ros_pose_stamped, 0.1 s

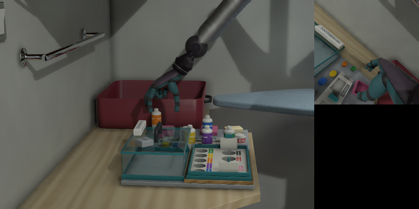R 670 -4 124, 0 0 -100, 92 40 0, 73, tips 15 3 125, 24 91 126, 6 91 125, -10 40 66, -22 39 60. Base. Camera -86 1557 541, 44 -87 -23, -90 -44 -2
pose: {position: {x: 0.6697, y: -0.0041, z: 0.1243}, orientation: {x: -0.550, y: -0.835, z: 0.001, w: 0.001}}
gripper: {position: 0.0728}
thumb: {thumb_x: 0.0150, thumb_y: 0.0030, thumb_z: 0.1247}
index: {index_x: 0.0239, index_y: 0.0907, index_z: 0.1259}
middle: {middle_x: 0.0059, middle_y: 0.0909, middle_z: 0.1254}
ring: {ring_x: -0.0099, ring_y: 0.0404, ring_z: 0.0663}
little: {little_x: -0.0216, little_y: 0.0391, little_z: 0.0599}
base: {forward: 0.0000, left: 0.0000, turn_left: 0.000}

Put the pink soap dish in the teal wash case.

pose: {position: {x: 0.6842, y: -0.0426, z: 0.1046}, orientation: {x: -0.541, y: -0.841, z: -0.002, w: 0.000}}
gripper: {position: 0.0731}
thumb: {thumb_x: 0.0151, thumb_y: 0.0026, thumb_z: 0.1248}
middle: {middle_x: 0.0065, middle_y: 0.0904, middle_z: 0.1254}
little: {little_x: -0.0215, little_y: 0.0391, little_z: 0.0599}
